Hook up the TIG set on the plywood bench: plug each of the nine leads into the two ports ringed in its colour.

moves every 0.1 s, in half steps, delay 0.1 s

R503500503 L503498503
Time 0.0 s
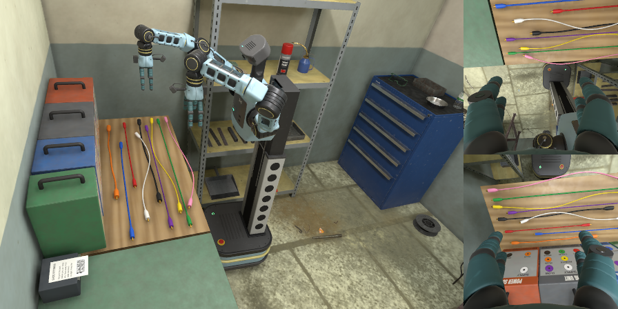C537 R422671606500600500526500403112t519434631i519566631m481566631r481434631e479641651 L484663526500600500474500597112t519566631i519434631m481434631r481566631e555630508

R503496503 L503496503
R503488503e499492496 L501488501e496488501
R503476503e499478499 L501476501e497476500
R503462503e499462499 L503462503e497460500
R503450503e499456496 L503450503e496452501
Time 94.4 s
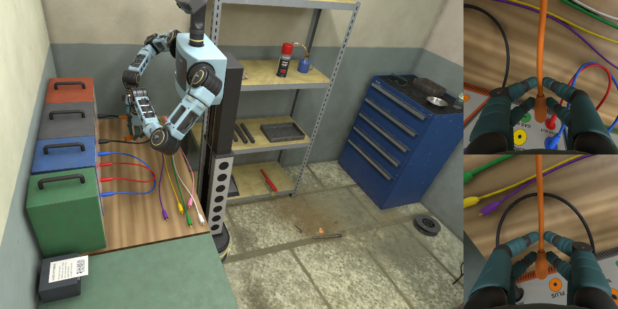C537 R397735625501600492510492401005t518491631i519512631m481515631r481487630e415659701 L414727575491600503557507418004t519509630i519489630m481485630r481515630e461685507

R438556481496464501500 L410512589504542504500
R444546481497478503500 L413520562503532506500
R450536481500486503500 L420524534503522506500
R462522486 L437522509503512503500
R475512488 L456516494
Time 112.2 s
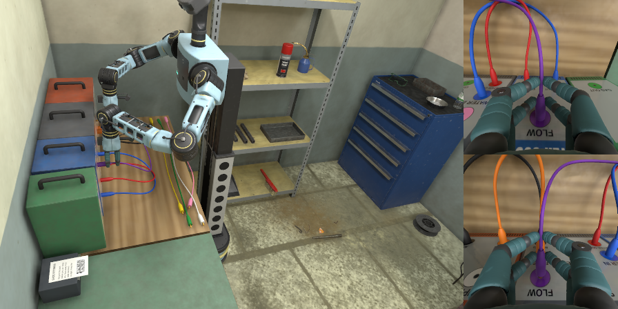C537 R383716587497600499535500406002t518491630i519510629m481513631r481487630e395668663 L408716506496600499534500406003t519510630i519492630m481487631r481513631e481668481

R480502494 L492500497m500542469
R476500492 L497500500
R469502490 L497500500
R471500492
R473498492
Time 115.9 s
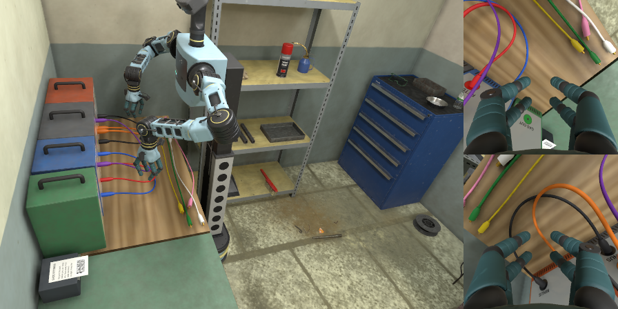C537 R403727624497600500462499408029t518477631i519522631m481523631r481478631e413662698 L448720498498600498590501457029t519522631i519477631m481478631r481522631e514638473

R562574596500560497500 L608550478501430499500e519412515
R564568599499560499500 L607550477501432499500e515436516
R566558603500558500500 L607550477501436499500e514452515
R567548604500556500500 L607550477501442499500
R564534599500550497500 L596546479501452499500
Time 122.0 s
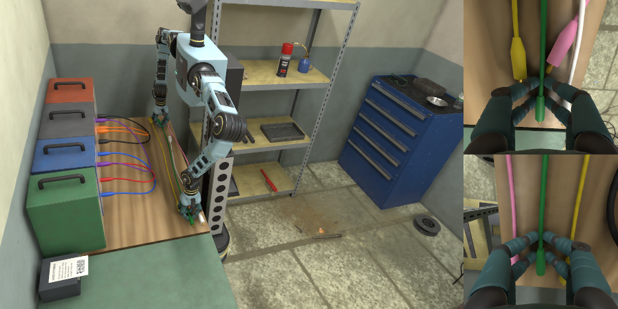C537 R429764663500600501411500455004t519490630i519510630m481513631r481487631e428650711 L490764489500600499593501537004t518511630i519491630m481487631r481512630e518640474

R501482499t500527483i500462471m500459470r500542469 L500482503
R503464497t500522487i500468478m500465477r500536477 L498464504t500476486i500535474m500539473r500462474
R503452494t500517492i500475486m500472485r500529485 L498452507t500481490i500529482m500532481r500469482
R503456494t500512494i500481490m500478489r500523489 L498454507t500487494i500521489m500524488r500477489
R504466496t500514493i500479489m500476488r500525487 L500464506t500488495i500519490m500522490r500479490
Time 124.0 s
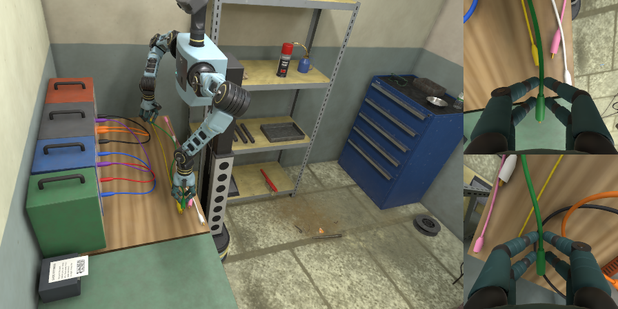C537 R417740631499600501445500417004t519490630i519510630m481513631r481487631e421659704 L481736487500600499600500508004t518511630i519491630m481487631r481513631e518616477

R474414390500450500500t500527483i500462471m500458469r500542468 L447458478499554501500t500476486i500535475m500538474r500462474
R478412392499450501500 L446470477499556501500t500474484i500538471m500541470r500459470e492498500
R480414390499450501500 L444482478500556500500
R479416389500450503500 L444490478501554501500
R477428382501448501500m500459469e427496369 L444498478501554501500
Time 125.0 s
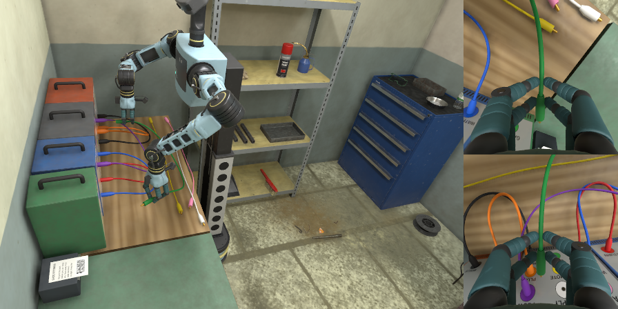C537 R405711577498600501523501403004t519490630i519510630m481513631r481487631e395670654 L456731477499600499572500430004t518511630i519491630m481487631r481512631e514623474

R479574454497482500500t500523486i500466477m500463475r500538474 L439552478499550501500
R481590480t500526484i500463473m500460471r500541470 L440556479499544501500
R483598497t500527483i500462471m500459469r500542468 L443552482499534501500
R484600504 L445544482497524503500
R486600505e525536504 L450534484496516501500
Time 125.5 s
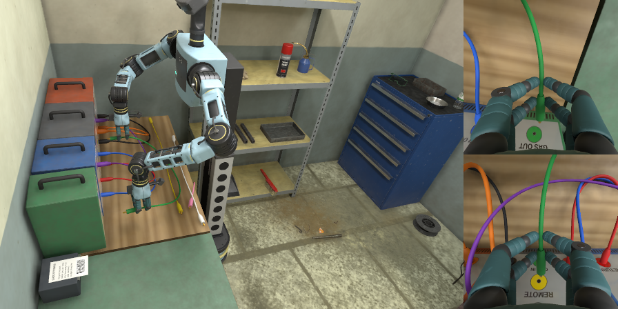C537 R401728567499600500534501406004t519490630i519510630m481513631r481488631e397672644 L442742471498600500544501410004t518511630i519491630m481487631r481512631e513653475

R487596504 L457526486
R491578505499500501500 L468516489499504501500
R494556505 L479508492499502501500
R498532507 L490502498t500476486i500535474m500538473r500462473
Lt500481490i500529482m500532481r500469481
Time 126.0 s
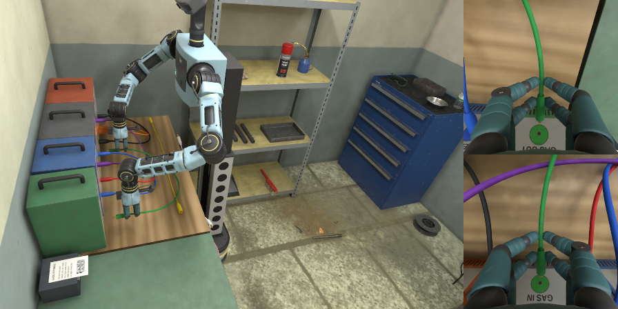C537 R398746567498600500534501406004t519490630i519510630m481513631r481488631e401678643 L434747468498600500539500408004t518511630i519491630m481487631r481512631e507665478

R501504504t500522487i500468478m500464476r500536476 L500498503t500487494i500521489m500524488r500477488
Rt500517492i500475486m500472485r500529484 Lt500488495i500519491m500521490r500479490
Rt500513495i500481491m500478490r500523489
Rt500513494m500478489
hold
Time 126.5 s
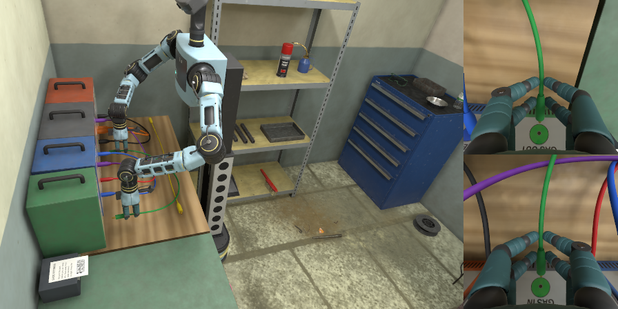C537 R398747568498600500534500406004t519490630i519511630m481513631r481487631e402679643 L433747468498600499539500408004t518511630i519491630m481487631r481513631e506666479

R501498504 Li500519490
R503498506
hold
hold
hold
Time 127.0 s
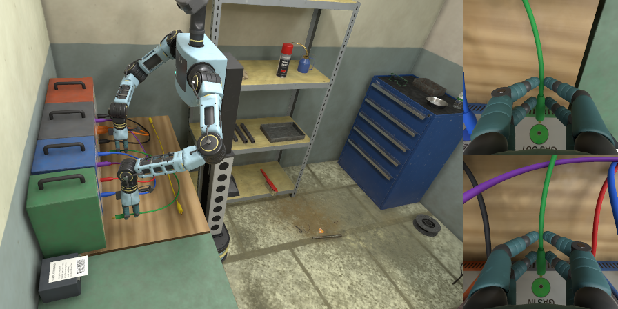C537 R398747568498600500534500406004t519490630i519511630m481513631r481487632e402679644 L433747468498600499539500408004t518511630i519491630m481487631r481513631e506666479

hold
hold
hold
hold
hold
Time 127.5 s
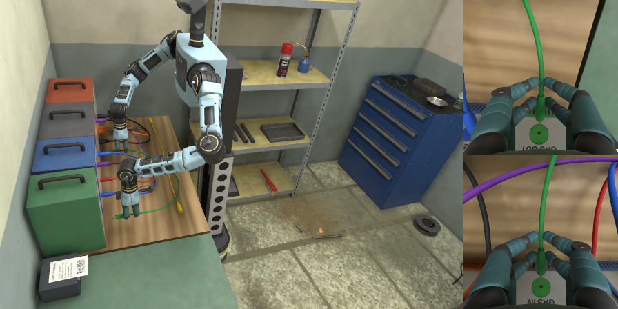C537 R398747568498600500534500406004t519490630i519511630m481513631r481487632e402679644 L433747468498600499539500408004t518511630i519491630m481487631r481513631e506666479

R492500500499500501500 L493496501
R483500497 L483496497
R475500493 L472496493
R471500492499500501500 L469496490
R472500491 L471496492
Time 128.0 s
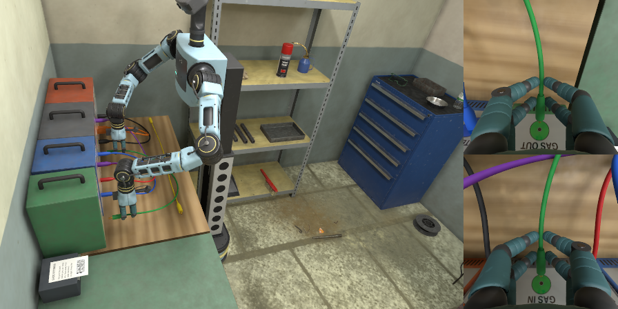C537 R395747567498600499534500406004t519490630i519511630m481513631r481487632e401678643 L430747467498600499539500408004t518511630i519491630m481487631r481513631e504667479

R478498494 L478496494
R483498497499500501500 L485498495
R487498498 L489498497
L486498497
L483498497
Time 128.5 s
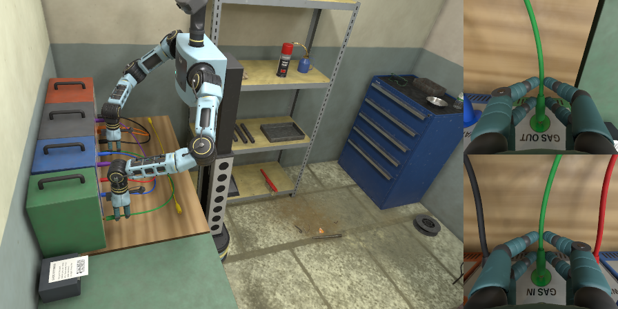C537 R390747565497600499534500406004t519490630i519511630m481513631r481487632e401678641 L425747465498600499539500408004t518511630i519491630m481487631r481513631e499670480

L482498495t500486494i500521489m500524488r500476488
L478496494t500484492i500525486m500528485r500472485
L476498492t500481490i500528482m500532481r500468481
R497500503 L473496492t500478488i500532478m500535477r500465477
R492500500 Lt500476486i500535475m500538474r500462474
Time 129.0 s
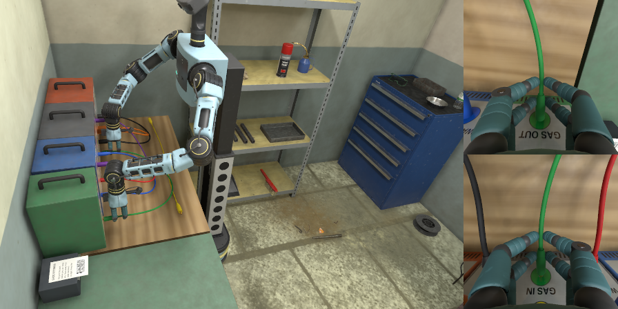C537 R391747565497600498534500406004t519490630i519511630m481513631r481487632e401677640 L423747464499600499539500408004t519511630i519491630m481487631r481513631e496672481

R486502497 Lt500474484i500538471m500541470r500459470
R480500494 L492496500
R476500492t500514493i500479489m500475487r500525487 L499498501
R471500492t500517491i500475485m500471484r500529483 L499498501
R472500493t500519489i500471482m500467480r500533480
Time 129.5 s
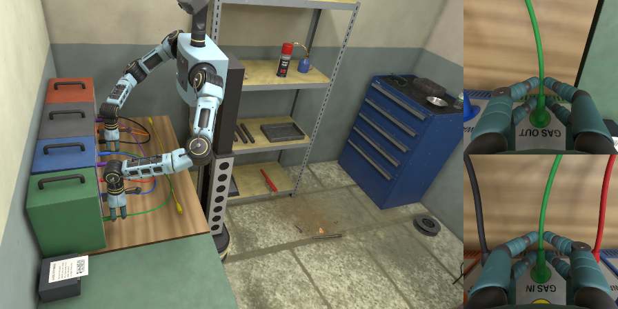C537 R388747564497600499534500406004t519490630i519511630m481513631r481487632e401677639 L423747464498600499539500408004t519511630i519491630m481488631r481513631e495672481

R473498495t500522487i500468479m500464477r500537476
R482500498t500524485i500465475m500461473r500540472
R490498501t500527483i500462471m500458469r500542468 L497498503
R497498503 L500498503
R501498504 L501498504
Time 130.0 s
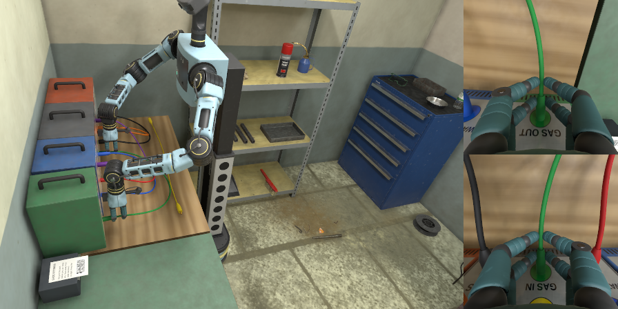C537 R387747564498600499534500406004t519490630i519510630m481513631r481487632e401677638 L423747464498600499539500408004t519511630i519491630m481488631r481513631e495672481

R505498506 L504498504t500475486i500535474m500538473r500461473
Lt500481490i500529482m500531481r500468481
Lt500487494i500521489m500523488r500476488
R504498504t500525485i500464474m500461472r500540472 Lt500488495i500519491m500521490r500478490
Rt500520489i500471482m500468480r500533480
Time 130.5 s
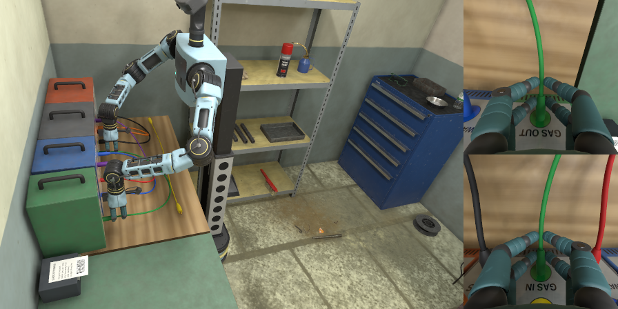C537 R388747564497600499534500406004t519490630i519510630m481513631r481487631e401677639 L423747464498600499539500408004t518511630i519491630m481487631r481513631e497671481

Rt500518490i500473484m500470482r500531482 Li500519490r500478489
Rt500522487i500468479m500465477r500536476
R500498503t500525485i500465475m500461473r500539472 L500498503t500486494i500521489m500524488r500475488
R496498501t500525484i500464473m500460471r500540470 L497498500t500485493i500522487m500525487r500474486
Rt500517490i500473483m500470481r500531481 Lt500491496i500515492m500518491r500481491
R499498501t500501498i500494496m500491495r500509495 Lt500502499i500499498m500503497r500497497
R500498503t500489501i500510501m500508500r500492500 L500498503t500510501i500488501m500492500r500508500
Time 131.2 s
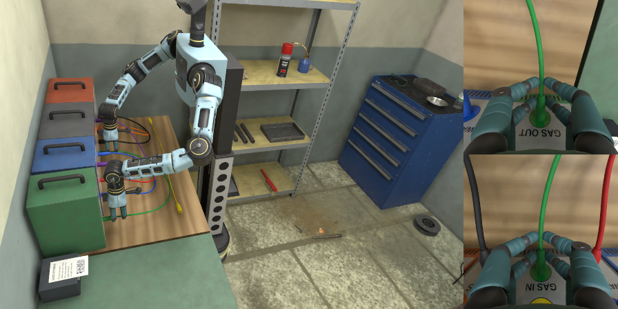C537 R387747564497600499534500406004t519490630i519510630m481513631r481487631e401677639 L423747464498600499539500408005t518511630i519491630m481487631r481514631e496672481

R503496503t500487501i500513501m500510500r500490499 L501496504t500512501i500486501m500490500r500509500
R504486504t500487502i500515502m500511500r500490500 L504490504i500488501m500490500r500509500
R505470506t500495501i500507501m500506500r500494500 L504480504t500504500m500495500r500505500
R507442513500504500500m500502500r500498500 L507464504i500498500m500499500r500501500
R510416523500506500500t500501500m500499500 L512452508500496500500
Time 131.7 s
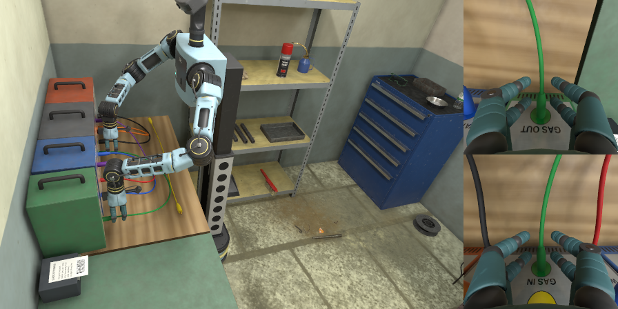C537 R388744564497600498533500406031t519476631i519523631m481524631r481477631e400677640 L423745464497600499539500408030t518523631i519477631m481477631r481523631e497671481

R514402547500516500500i500499500r500501500 L527448524500484500500t500499500
R519396573500524500500 L544452538500470497500
R524400593501530499500e483474584 L562466555500456497500
R526408604501536499500 L571482562500446497500
R528430616501542499500 L573494561502442496500
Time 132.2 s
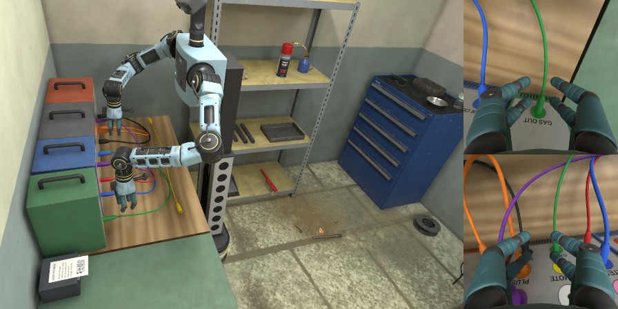C537 R391722577496600498518499402029t519477631i519523631m481523631r481478631e396672653 L431736471498600498557499418029t519522631i519477631m481477631r481523631e505664477

R531456624500550497500 L567500558502440496500
R534494630502556496500 L563502553502440496500
R534526630502560496500 L560504553502438496500
R535550629503562497500 L559502552502438496500
R535562626501562499500 L558502550502440496500
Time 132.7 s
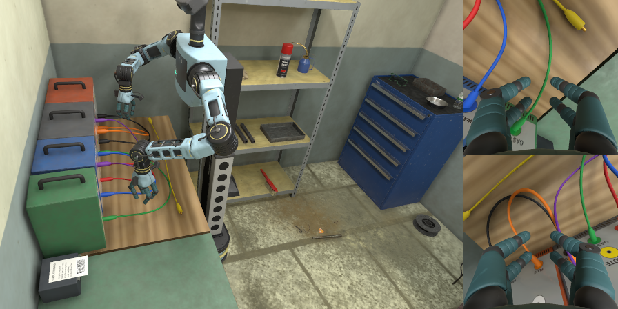C537 R398718604497600499478498402029t519477631i519522631m481523631r481478631e401669678 L445736483502600498588498452029t518522631i519477631m481477631r481523631e514652475

R537566622501560499500 L559502549500440497500
R535566620500560497500 L559504549500440497500
R537562622500560497500 L560506550502438496500
R537556624500558497500 L562506552502440496500
R539546627501556499500 L566506553502440496500
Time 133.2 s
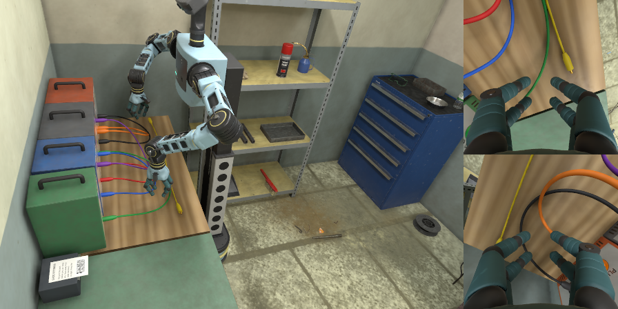C537 R406733632498600500436499423029t519477631i519522631m481522631r481478631e417658702 L458737494504600499600496497029t519522631i519477631m481477631r481523631e515639473

R539536627500552500500 L567506555499444496500
R538524620500546500500 L562508549500450497500
R534512607499538499500 L552508542500460497500
R525506580500528497500 L539506530501472499500
R518502554501518499500 L523504519501484499500
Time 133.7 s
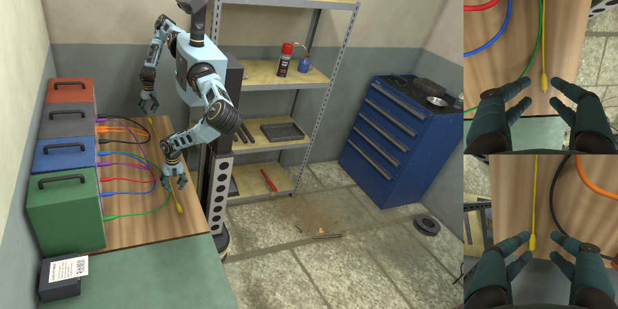C537 R414739658499600500413499451029t519477631i519522631m481522631r481478631e427635713 L472739505506600501594494535029t518522631i519477631m481477631r481523631e513631473

R509500527500510500500 L512502510501492499500
R505500512500504500500
hold
hold
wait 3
R500500497 L501500499
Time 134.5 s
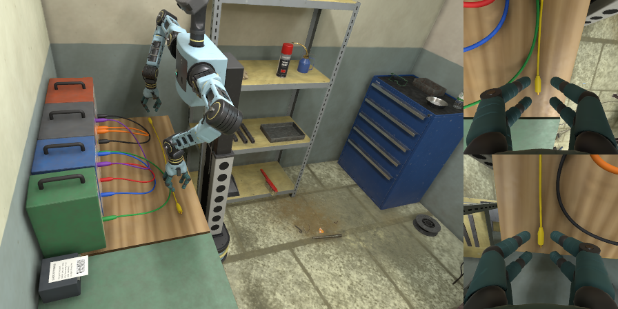C537 R415739663499600501410500457029t519477631i519522631m481522631r481478631e429628713 L474739506507600502592493540029t518522631i519477631m481477631r481523631e513630473

hold
hold
hold
R503508500 L503510500499500501500
R503522500 L503524500497500503500
R503546500500502500500 L503548497497498506500
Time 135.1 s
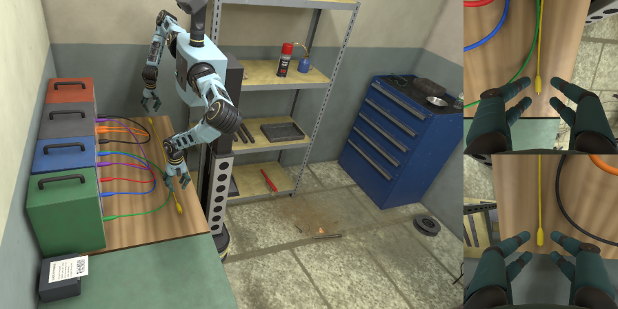C537 R415740663499600501410500457029t519477631i519522631m481522631r481478631e429629713 L474740506507600502592493540029t518522631i519477631m481477631r481523631e513631473

R501568499 L504568496497498508500
R501584499 L503584494497498508500
R503588500500502500500 L504588496497500508500
R503574500 L504576499497500506500
R503556500 L503558500
